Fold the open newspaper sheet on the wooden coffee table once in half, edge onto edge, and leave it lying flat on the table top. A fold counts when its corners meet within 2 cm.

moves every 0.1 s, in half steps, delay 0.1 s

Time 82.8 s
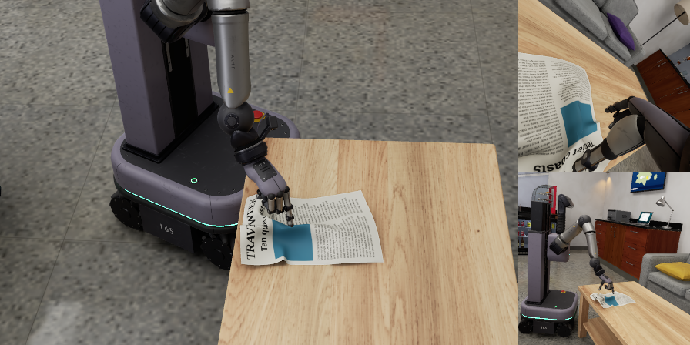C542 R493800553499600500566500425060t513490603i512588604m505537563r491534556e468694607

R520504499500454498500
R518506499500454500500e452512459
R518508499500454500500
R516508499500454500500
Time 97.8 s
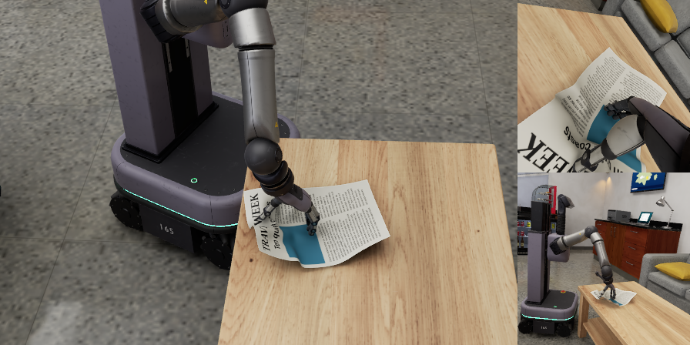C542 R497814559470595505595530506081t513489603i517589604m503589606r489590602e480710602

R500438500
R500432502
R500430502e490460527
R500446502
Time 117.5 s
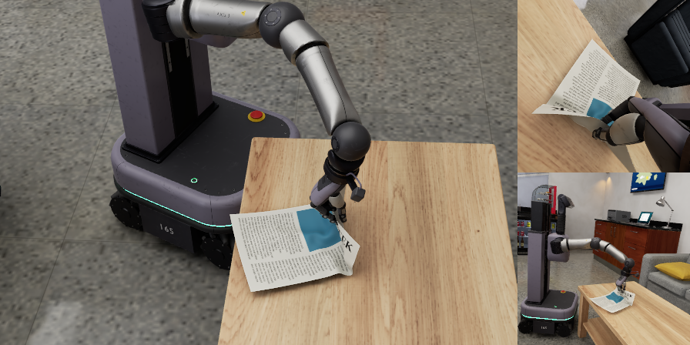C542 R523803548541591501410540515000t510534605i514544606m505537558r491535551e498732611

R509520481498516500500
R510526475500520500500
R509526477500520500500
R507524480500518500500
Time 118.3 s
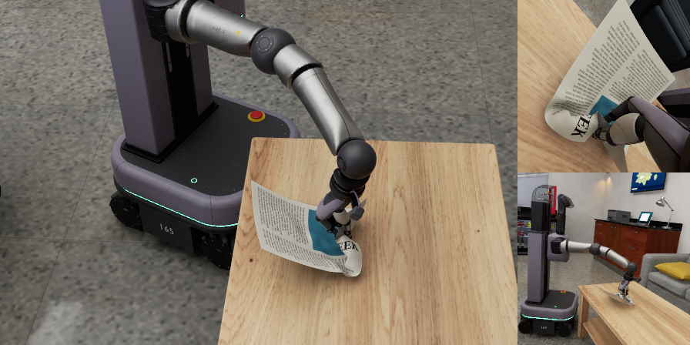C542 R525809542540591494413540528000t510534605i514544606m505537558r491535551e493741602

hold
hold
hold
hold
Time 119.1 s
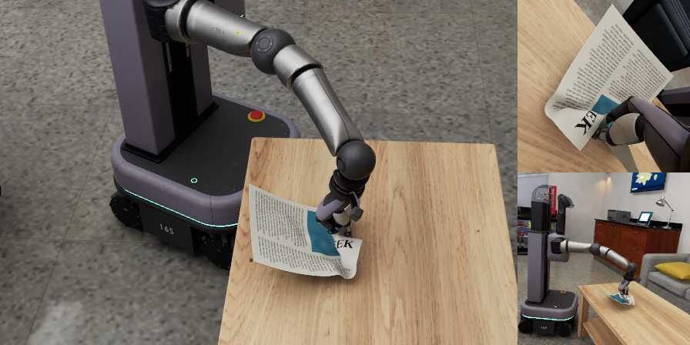C542 R525810542541591494413541529005t512527606i513552607m505537559r492534552e493741603

R500482502
R500474502
R498462504500506500500
R496448504500512500500
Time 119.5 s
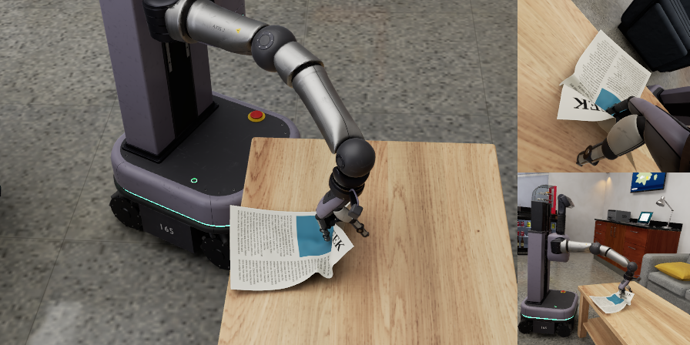C542 R525807542541591493414541529050t512496605i513581606m505537562r492534555e494739604

R494432508500522500500
R491426510500530500500
R491434512500538502500
R491448512502544502500
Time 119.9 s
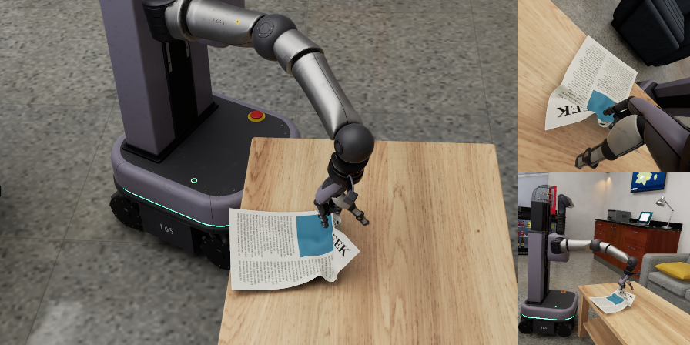C542 R524797543540591488418541540052t512495605i513582606m505537562r492534555e494732606

R491462512502546504500
R491470510504548506500
R491474510506548508500
R489478509506548508500
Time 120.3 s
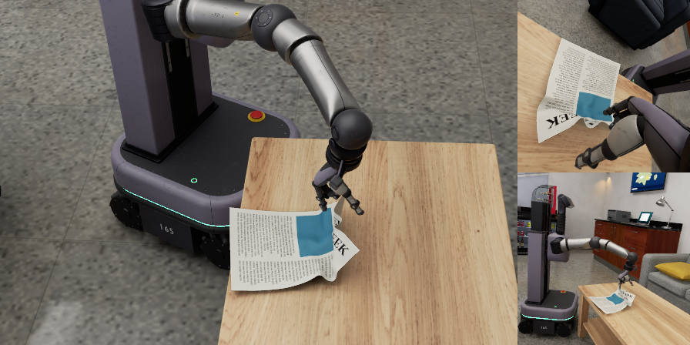C542 R523791544533592480430538560052t512495605i513582606m505537562r492534555e494730606

R491482510508546508500
R491484510508546508500
R492488508510546509500
R492490508510548507500
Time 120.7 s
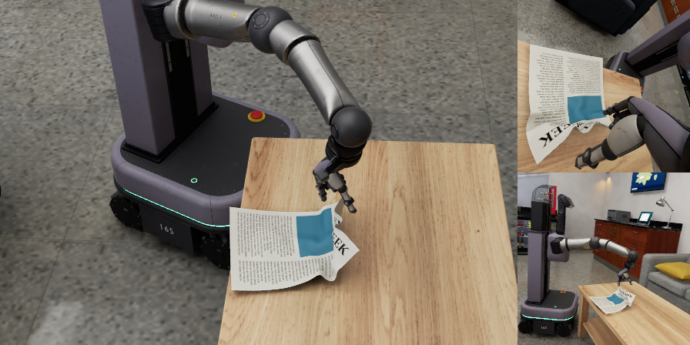C542 R521788545523594476447532578052t512495605i513582606m505537562r492534555e492730603

R492494508510548507500
R492496508510546505500
R494496506510546505500
R492496506512546505500
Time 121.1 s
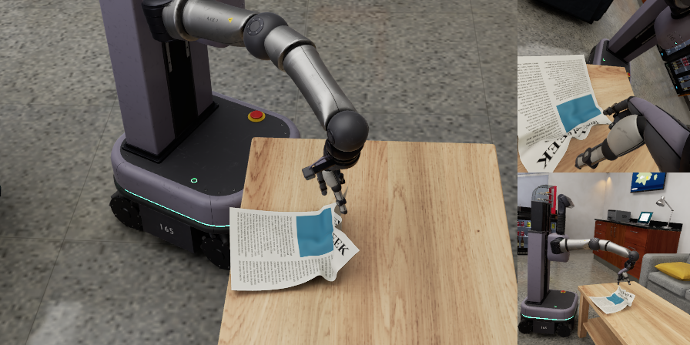C542 R519788546513596477469526591052t512495605i513582606m505537562r492534555e490731600

R492496504512546505500
R492498504512548503500
R492498502512546503500
R492498502512546501500
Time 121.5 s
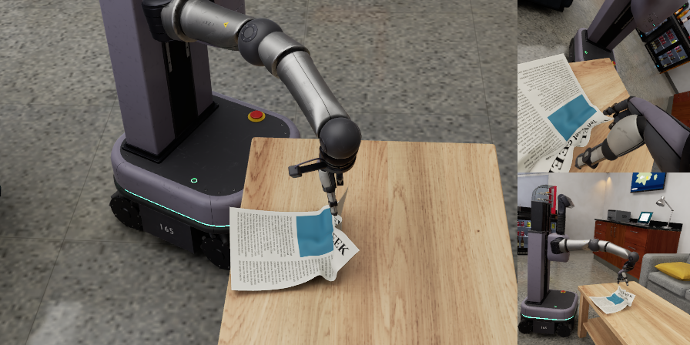C542 R518787547505598481494519598052t512495605i513582606m505537562r492534555e487732597

R490496499514546501500
R490496499514546501500
R490496497514546499500
R490498497514546497500
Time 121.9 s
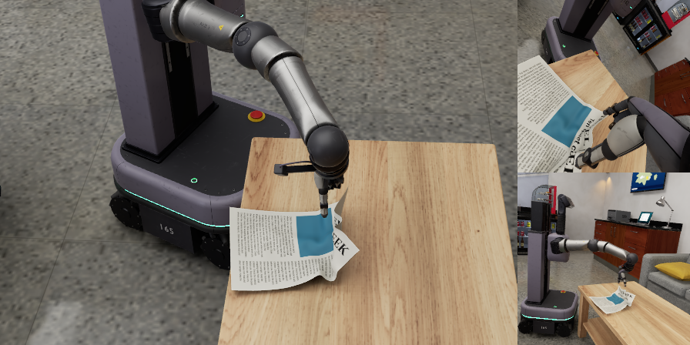C542 R516787547500599488519512597052t512495605i513582606m505537562r492534555e484732595

R490498497512540497500
R492498500512534499500
R496498502508522498500
hold
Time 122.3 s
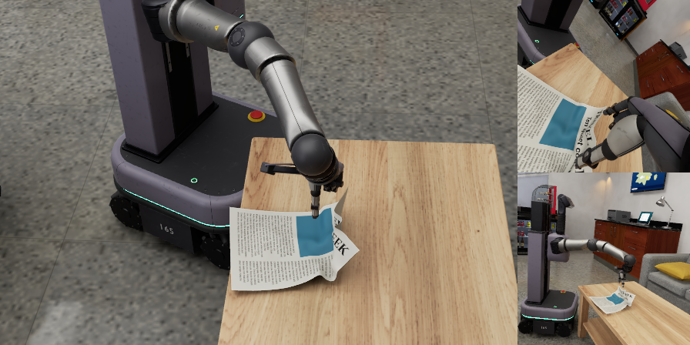C542 R515787546499600495540505591052t512495605i513582606m505537562r492534555e483731593

hold
hold
hold
Re492492496
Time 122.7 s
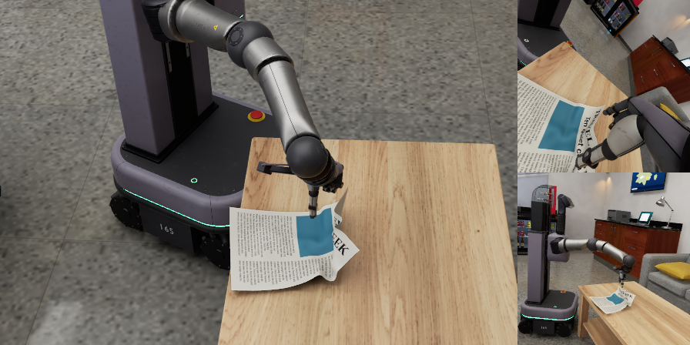C542 R515787547500600497543503590052t512495605i513582606m505537562r492534555e483731593

Re485486491
Re479482489
Re479484489
Re477484487
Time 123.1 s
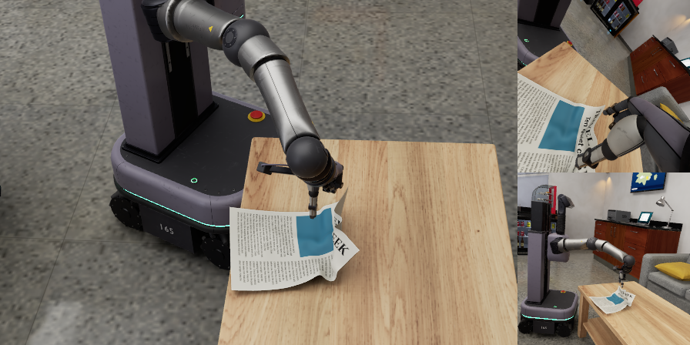C542 R515787546500600497543503590052t512495605i513582606m505537562r492534555e480728592

R498498502498502500500t500504500i500499499e477480487
R490498501500510500500i500499499
R482498501500522500500i500500499
R476498503500534500500i500502499
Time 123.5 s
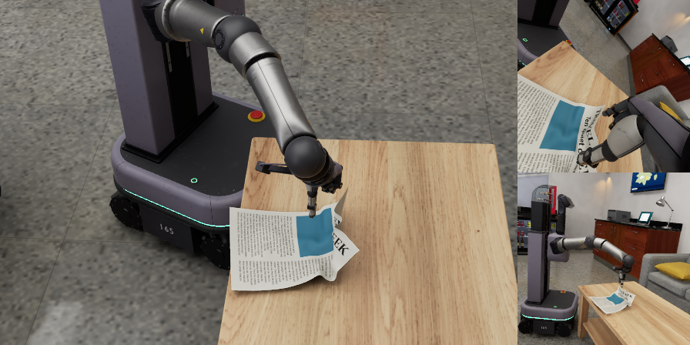C542 R513788546499600497548503588046t512499605i513578607m505537562r492534555e477724591

R470498502500544500500
R468498502500548498500
R468498502500550498500t500503500i500504499
R470498502498550498500t500499500i500507498
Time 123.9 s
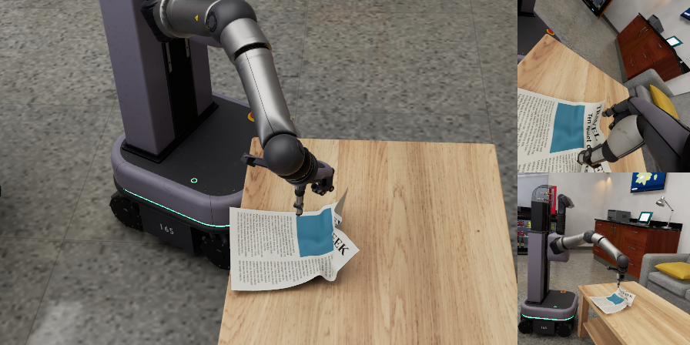C542 R509788546499600497568503573045t512500605i513577607m505537562r492534555e474715593

R470498502498550500500t500499500i500503498
R472500502500550500500i500502499
R474500502500550500500i500502499
R476500501500550500500i500503498e483464517
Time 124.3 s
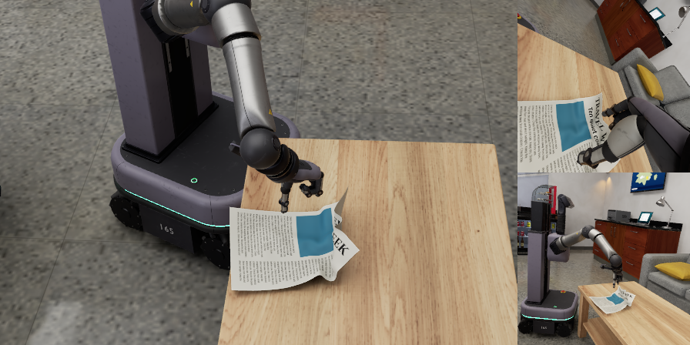C542 R504788547499600497586503551046t512499605i513577607m505537562r492534555e472708596

R478498503500550500500i500503498
R480498501500550498500i500506499
R482500503500550498500t500504500i500503499m500500499r500500499
R484500501500550498500m500500497r500500498
